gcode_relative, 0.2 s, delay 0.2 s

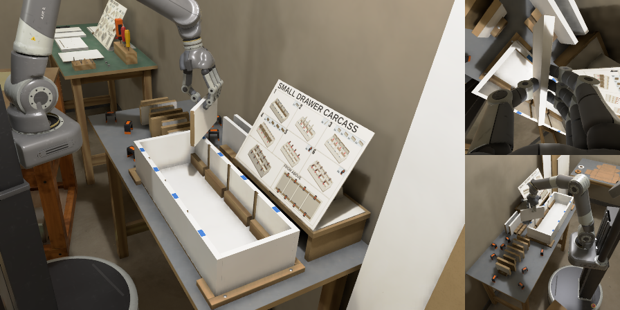R 510 -267 290, 10 -19 -98, 43 -87 22, 10, tips 0 -18 175, 30 15 178, 0 15 178, -30 15 178. Base. Camera -378 -1221 835, 64 58 -50, 69 -72 5

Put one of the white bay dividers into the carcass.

G91 G1 X-21.2 Y-1.4 Z-1.9 A0.2 B0.2 C-8.2 S0.0
